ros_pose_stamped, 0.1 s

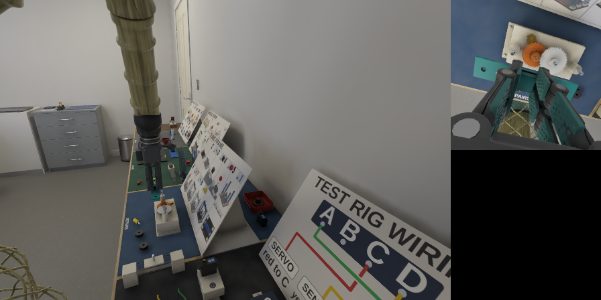R 593 -137 140, -1 0 -100, -33 -95 0, 21. Camera 356 -850 520, 58 74 -34, 79 -61 1
pose: {position: {x: 0.5929, y: -0.1375, z: 0.1396}, orientation: {x: 0.986, y: -0.166, z: -0.005, w: 0.000}}
gripper: {position: 0.0211}

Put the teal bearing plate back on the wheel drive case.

pose: {position: {x: 0.6051, y: -0.1701, z: 0.1353}, orientation: {x: 0.986, y: -0.166, z: -0.003, w: 0.005}}
gripper: {position: 0.0096}
